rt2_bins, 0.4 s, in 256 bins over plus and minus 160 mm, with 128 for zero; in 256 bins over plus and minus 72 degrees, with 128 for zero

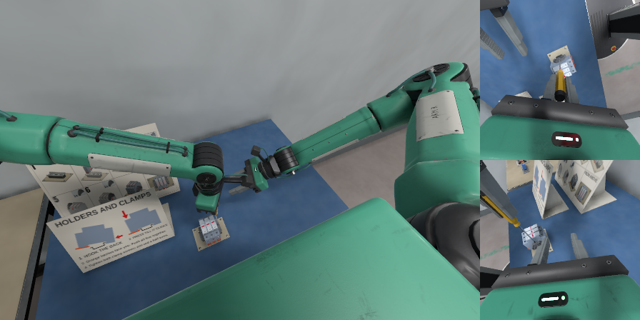R 465 -150 152, 22 83 -50, 97 -26 -1, 44. L 388 -64 198, 1 3 -100, -84 55 1, 17. Base. Camera 126 -33 724, 58 -25 -77, -40 -92 0

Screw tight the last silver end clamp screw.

0 128 128 128 128 128 128 152 129 127 128 128 127 210 255 128 128 128
